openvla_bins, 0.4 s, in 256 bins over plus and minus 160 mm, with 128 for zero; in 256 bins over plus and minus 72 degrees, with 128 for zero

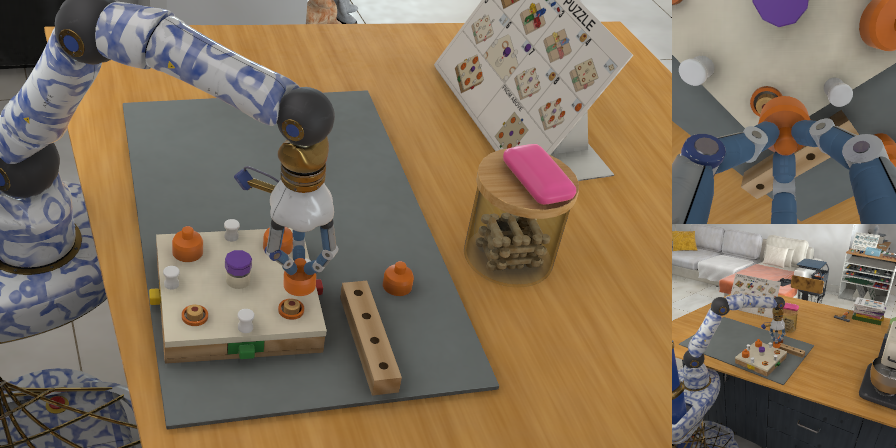R -52 53 1511, -5 76 65, 82 -34 46, 13, tips 0 -13 147, 13 8 148, -13 8 147. Base. Camera 1152, 9 -76 -64

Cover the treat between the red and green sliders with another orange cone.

122 153 136 128 128 128 0 128 128 128 128 128 128 128 128 128 128 128 128
